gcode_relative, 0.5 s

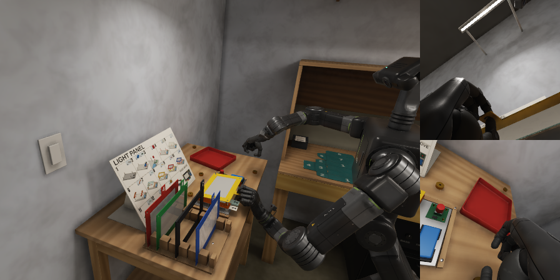R 525 -160 120, 1 0 -100, 97 -25 1, 18, tips 17 24 107, 17 70 107, 6 43 74, -10 41 66, -22 39 59. L 494 121 61, 99 8 8, 9 -11 -99, 0, tips 17 -37 106, 20 -50 107, 7 -45 63, -10 -43 56, -22 -42 51. Base. Camera 217 967 656, 41 -83 -37, -88 -47 6

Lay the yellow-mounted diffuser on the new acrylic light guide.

T1 G91 G1 X0.0 Y0.0 Z0.0 A0.0 B0.0 C0.0 S18.2
T2 G91 G1 X0.9 Y-0.7 Z-14.2 A-0.7 B9.6 C-0.1 S0.0
